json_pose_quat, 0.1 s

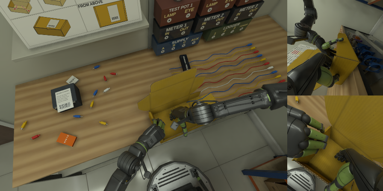R 420 -38 832, -35 4 -94, 93 12 -34, 91, tips 14 -13 122, 20 94 126, 3 93 124, -12 93 121, -28 93 108. L 444 67 849, 61 -29 -73, -1 93 -38, 12, tips 14 -34 123, 21 -60 126, 4 -61 126, -13 -64 122, -27 -55 109. Base. Camera 309 168 1539, 41 -13 -90, -34 -94 -1
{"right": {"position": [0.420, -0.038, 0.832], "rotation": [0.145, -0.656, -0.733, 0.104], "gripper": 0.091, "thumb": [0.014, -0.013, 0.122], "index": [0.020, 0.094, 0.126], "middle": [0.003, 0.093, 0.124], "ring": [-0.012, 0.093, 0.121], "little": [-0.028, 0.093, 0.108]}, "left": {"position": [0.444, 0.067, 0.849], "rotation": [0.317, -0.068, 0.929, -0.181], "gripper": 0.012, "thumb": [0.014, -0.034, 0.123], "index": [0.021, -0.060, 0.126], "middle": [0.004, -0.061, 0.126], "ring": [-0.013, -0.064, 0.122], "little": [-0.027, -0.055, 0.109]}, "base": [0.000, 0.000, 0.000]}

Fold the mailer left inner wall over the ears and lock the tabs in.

{"right": {"position": [0.416, -0.038, 0.820], "rotation": [0.158, -0.653, -0.731, 0.120], "gripper": 0.076, "thumb": [0.015, -0.004, 0.124], "index": [0.021, 0.096, 0.125], "middle": [0.004, 0.098, 0.125], "ring": [-0.013, 0.092, 0.121], "little": [-0.028, 0.094, 0.108]}, "left": {"position": [0.446, 0.067, 0.839], "rotation": [0.372, -0.070, 0.915, -0.138], "gripper": 0.000, "thumb": [0.016, -0.038, 0.123], "index": [0.021, -0.053, 0.124], "middle": [0.004, -0.057, 0.124], "ring": [-0.013, -0.063, 0.122]}}
